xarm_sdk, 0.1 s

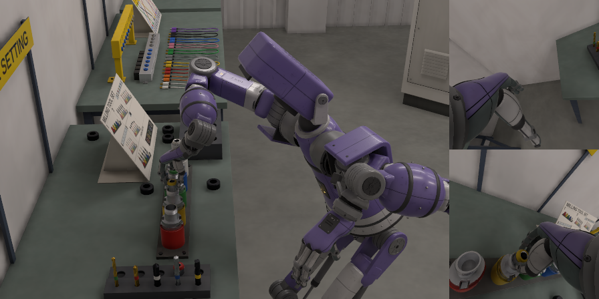R 445 -246 174, 2 3 -100, 61 -79 -1, 25, tips 15 27 124, 24 67 125, 6 66 125, -10 43 56. L 335 429 322, 0 0 -100, -99 -17 0, 96, tips 15 12 123, 21 -106 124, 4 -106 125, -13 -107 122. Base. Camera 923 1281 1217, -34 -79 -50, -91 40 -1
right.set_servo_cartesian([445.2, -245.7, 174.2, -179.4, -2.1, 37.6])
right.set_gripper_position(221)
right.move_thumb(15.3, 26.7, 124.1)
right.move_index(23.9, 67.1, 125.0)
right.move_middle(5.9, 66.4, 124.9)
right.move_ring(-9.9, 42.8, 55.6)
left.set_servo_cartesian([334.9, 428.9, 322.1, -179.8, -0.1, -80.2])
left.set_gripper_position(850)
left.move_thumb(15.1, 12.0, 123.1)
left.move_index(21.1, -105.7, 124.2)
left.move_middle(4.0, -106.2, 125.3)
left.move_ring(-12.5, -106.9, 121.5)
base.move(0.0, 0.0, 0.0)

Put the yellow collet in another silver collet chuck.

right.set_servo_cartesian([445.2, -245.7, 165.2, -179.4, -2.1, 37.6])
right.set_gripper_position(90)
right.move_thumb(16.2, 38.0, 121.6)
right.move_index(23.2, 61.1, 123.7)
right.move_middle(6.5, 61.6, 123.1)
right.move_ring(-9.9, 42.6, 55.8)
left.set_servo_cartesian([334.7, 428.9, 322.2, -179.8, -0.1, -80.2])
base.move(0.1, 0.0, 0.0)
